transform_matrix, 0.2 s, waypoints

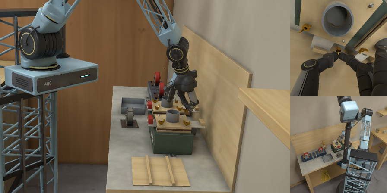R 588 366 170, 5 38 -92, -93 37 10, 0, tips 0 -12 175, 30 107 171, 0 9 177, -30 94 176. Camera 1332 -962 672, -57 77 -30, 79 61 6
matrix: -0.376 -0.925 0.054 0.588 -0.849 0.367 0.381 0.366 -0.372 0.098 -0.923 0.170; gripper: 0.000; thumb: 0.000 -0.012 0.175; index: 0.030 0.107 0.171; middle: 0.000 0.009 0.177; ring: -0.030 0.094 0.176

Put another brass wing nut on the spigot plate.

matrix: -0.380 -0.923 0.060 0.588 -0.848 0.374 0.376 0.365 -0.369 0.092 -0.925 0.157; thumb: 0.000 -0.003 0.171; index: 0.030 0.108 0.171; middle: 0.000 -0.006 0.171
